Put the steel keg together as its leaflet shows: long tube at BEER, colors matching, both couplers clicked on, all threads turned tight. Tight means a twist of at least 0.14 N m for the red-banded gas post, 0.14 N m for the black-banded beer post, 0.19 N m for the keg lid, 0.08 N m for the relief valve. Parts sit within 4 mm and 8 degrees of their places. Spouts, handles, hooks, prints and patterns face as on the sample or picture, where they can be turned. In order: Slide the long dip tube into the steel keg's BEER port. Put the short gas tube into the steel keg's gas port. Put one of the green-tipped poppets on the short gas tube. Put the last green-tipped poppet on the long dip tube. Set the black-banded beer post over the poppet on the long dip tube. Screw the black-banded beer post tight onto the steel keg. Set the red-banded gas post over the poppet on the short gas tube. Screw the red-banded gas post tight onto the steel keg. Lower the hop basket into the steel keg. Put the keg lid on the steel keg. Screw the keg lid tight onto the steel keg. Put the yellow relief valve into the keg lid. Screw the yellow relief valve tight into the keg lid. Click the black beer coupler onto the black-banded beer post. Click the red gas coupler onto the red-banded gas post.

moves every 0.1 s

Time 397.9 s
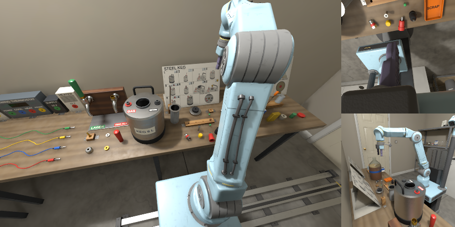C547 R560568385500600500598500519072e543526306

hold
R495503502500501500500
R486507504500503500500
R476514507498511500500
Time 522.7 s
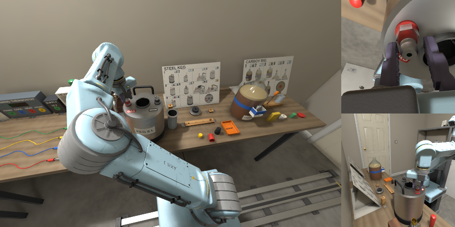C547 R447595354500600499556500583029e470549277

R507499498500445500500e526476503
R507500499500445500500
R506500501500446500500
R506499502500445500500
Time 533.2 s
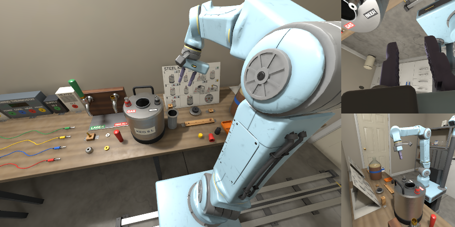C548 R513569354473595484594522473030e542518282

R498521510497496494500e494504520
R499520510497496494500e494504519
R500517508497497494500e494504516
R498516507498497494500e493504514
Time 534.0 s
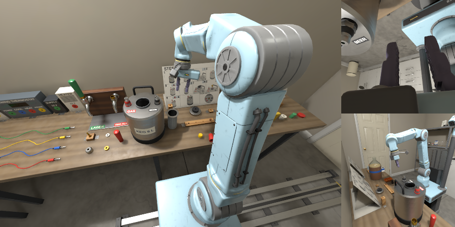C547 R511583361490597476598505482030e536522295

R498509503499498496500
R499507502
R499505502500499498500
R499504502
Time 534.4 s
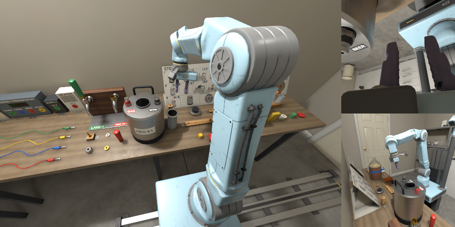C547 R511587362495597475599501484030e535523298

R499502500499499499500
hold
R500500500500500500500e496500499
hold
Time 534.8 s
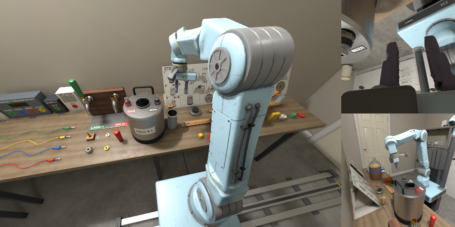C547 R511587362496597474599500485030e534523298

hold
R500510501
R499523501500500500497
R498537502
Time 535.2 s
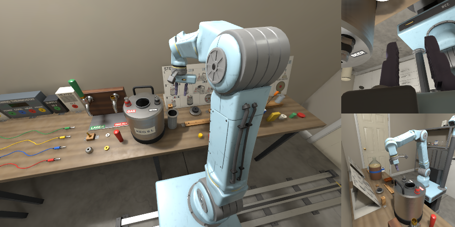C547 R510592363496597474599500484029e533523299

R498547503500500500497
R497550504
R497547503
R498535501
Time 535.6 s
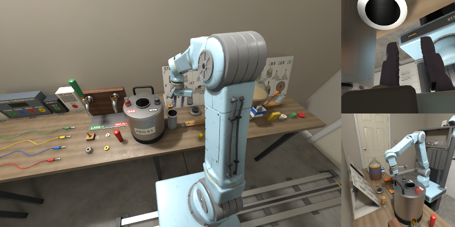C547 R509612364496596474599500484026e531527307

R499523501
R500510500
R500503500501500500500
hold
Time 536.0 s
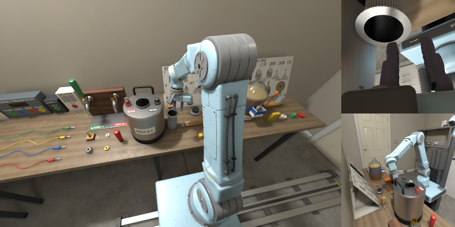C547 R509619364496597475599500484026e530528309

hold
R503506500500500500494
R505512500
R504515500
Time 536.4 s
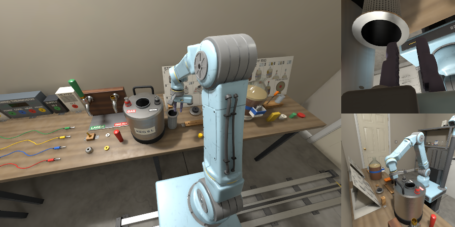C547 R510621364496597475599500484020e530528310

R502513500
R501511500
R500508500500501500480
R500504500
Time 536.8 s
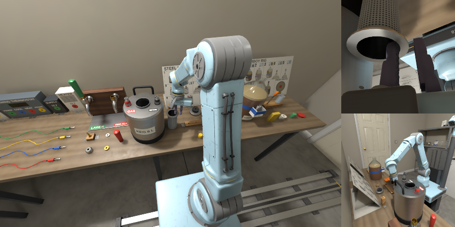C548 R511626364496597475599500484014e530529312

R501501500500500500500
hold
hold
hold
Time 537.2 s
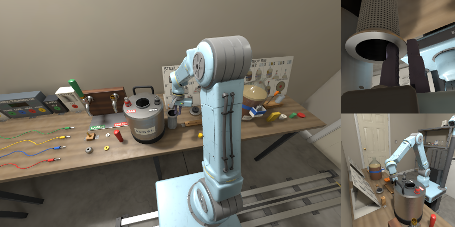C547 R511626364496597475599500484010e530530313

R500492500
R500483500
R502471499500502500500
R503461499500504500500
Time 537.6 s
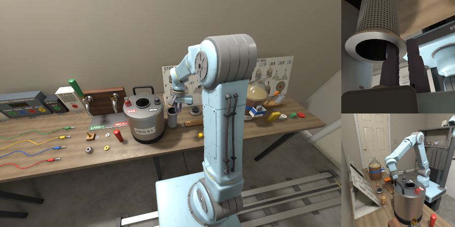C548 R511619364496597475598500483010e531528309

R506451499500508500500
R509446498500510500500
R512444497500511501500
R512445496500511501500
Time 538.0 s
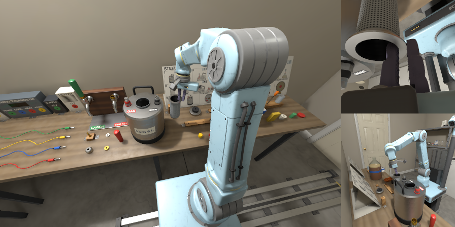C547 R515596363492597476595500469010e535523299

R509445496499510500500
R505444495499509500500
R496445494500505500500
R486448493
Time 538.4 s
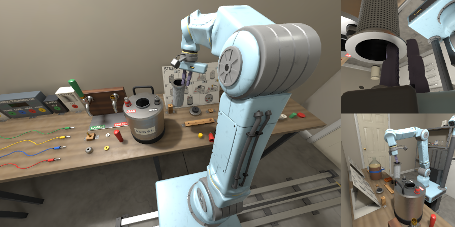C547 R517572361489597477591500458010e537521292

R471455493500500500500
R459465494
R450476495
R445485496
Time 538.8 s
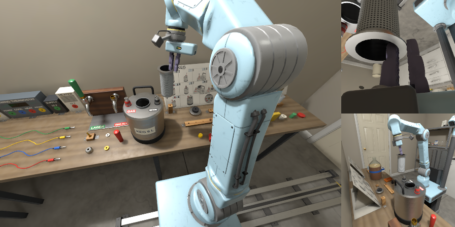C547 R501556358489597477590500457010e533522294

R444495497
R446505498
R454515498
R466522499
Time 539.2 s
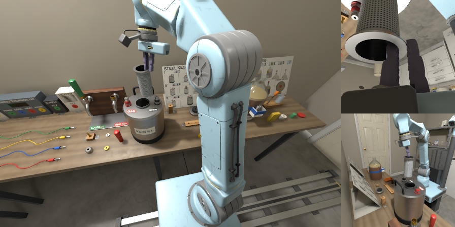C548 R478557356489597477591500458010e525525300

R482522500
R493518500
R498510500
R500503500
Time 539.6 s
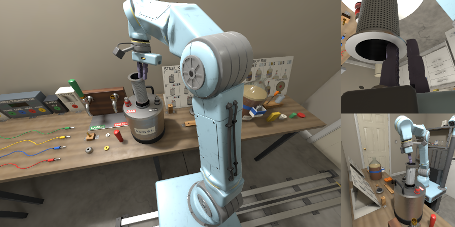C547 R473565356489597477591500458010e522525300

hold
hold
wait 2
R500504499500500501500
R501509499
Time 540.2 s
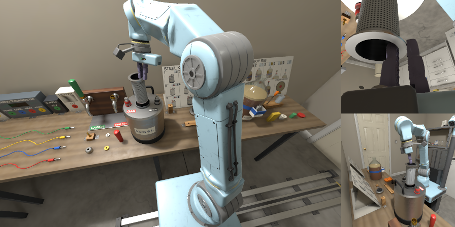C547 R473566356488597477591501458010e523525300

R501511499
R500512500
R500518500
R500525500
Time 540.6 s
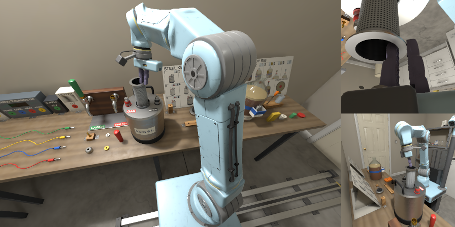C547 R473572356488597477591501458010e523525299

R500531500
R500535500
R500537500
R500535500
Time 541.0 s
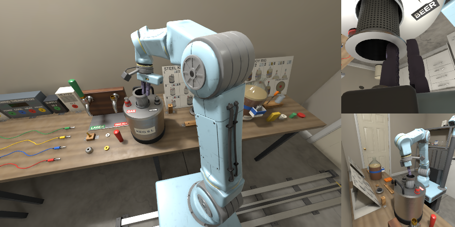C547 R473587356488596477591501458010e523525300

R500530500
R500523500
R500515500
R500509500
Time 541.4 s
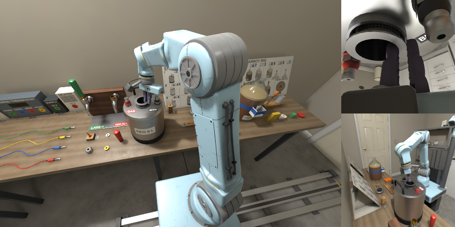C548 R473597356488597477591501458010e521526302

R500504500
hold
hold
R500500500500500500510
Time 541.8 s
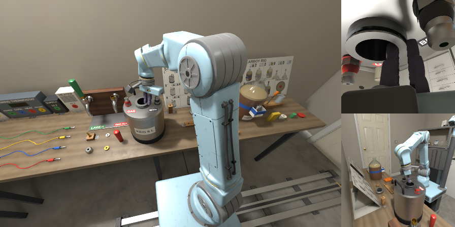C547 R473599356488597477591501457010e521526302

R500500500500500500508
hold
hold
R500500500499500500504
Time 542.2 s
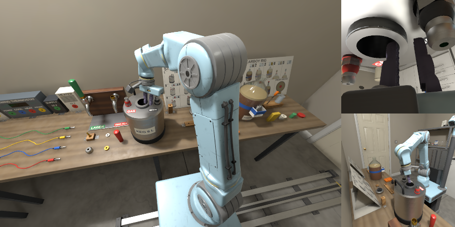C547 R473599356488597477590501457018e521526302

hold
R499500500500500500500
R498499501
R497496501
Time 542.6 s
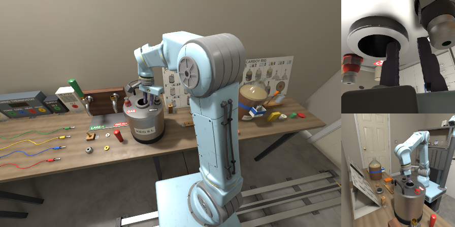C547 R472598356488596476590500457022e521527302

R499489501
R502480501501499500500
R509472503501495500500
R517471506501490499500
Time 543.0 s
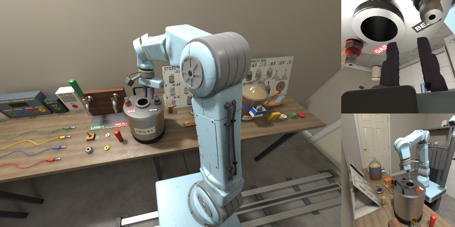C547 R475589357490597477593501462022e522526301

R530481510503483499500
R539494513504476499505
R545507516505470499500
R544517517506466499514
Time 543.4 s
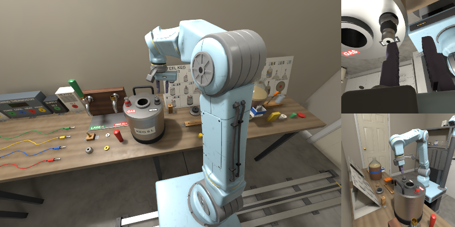C548 R492588363499598481600501500029e527525301

R543522517506463500500
R541525517506463501516
R539528516505463502500
R538529516505463502517
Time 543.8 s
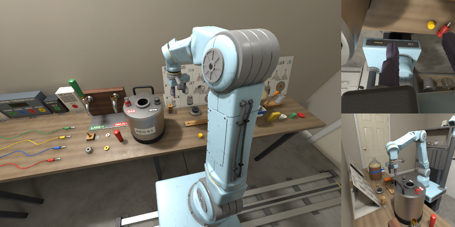C547 R510599371505599491584501554052e533524302

R537531517504462502500
R536532516503462503508
R535533516503463503500
R535534516502462503500
